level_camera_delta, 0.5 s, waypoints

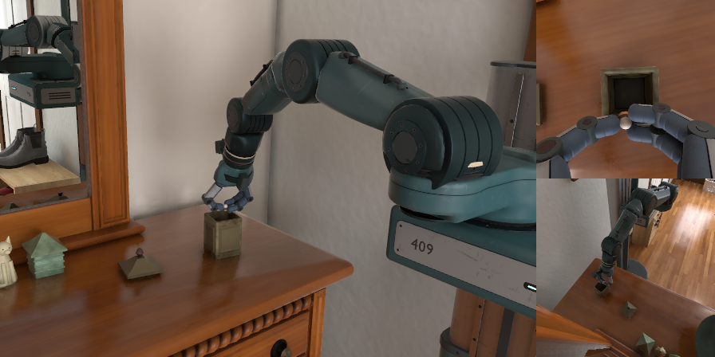R -72 383 1043, -20 92 33, 86 0 51, 5, tips 0 -12 108, 10 9 109, -10 7 109. Camera 484, 1 29 96, 100 -4 0

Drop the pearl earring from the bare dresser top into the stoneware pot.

R496508518503499501495t500505497i500495497m500496498
